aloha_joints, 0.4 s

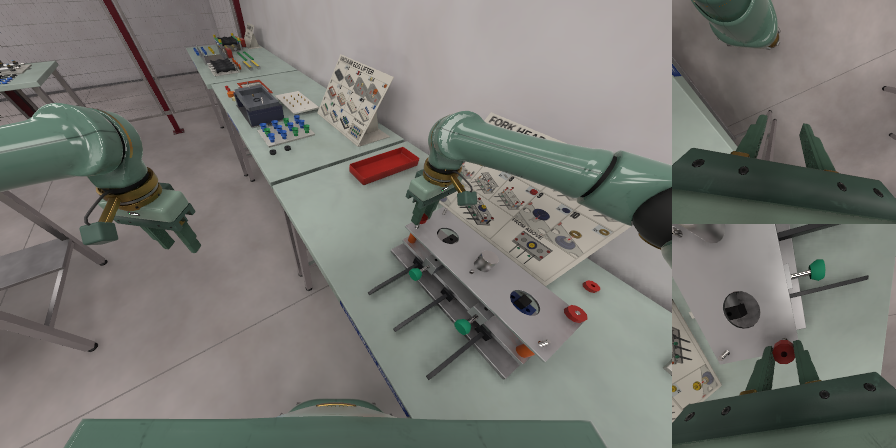R joints 88 40 -86 91 118 -108 56, 514 -212 147, 0 0 -100, -50 86 0, 27. L joints 107 67 -101 123 128 -106 80, 388 300 204, -1 1 -100, 15 99 0, 46. Torso joints 369. Base. Head 0 49. Camera 133 0 553, 66 0 -75, 0 -100 0
[1.875, 1.173, -1.767, 2.141, 2.229, -1.857, 1.398, 0.42, 1.528, 0.691, -1.509, 1.590, 2.061, -1.879, 0.970, 0.24, 0.369, 0.000, 0.000, 0.000, 0.003, 0.851]

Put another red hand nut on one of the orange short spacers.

[1.875, 1.172, -1.767, 2.140, 2.228, -1.857, 1.397, 0.42, 1.506, 0.683, -1.509, 1.577, 2.035, -1.861, 0.956, 0.00, 0.369, 0.000, 0.000, 0.000, 0.003, 0.851]
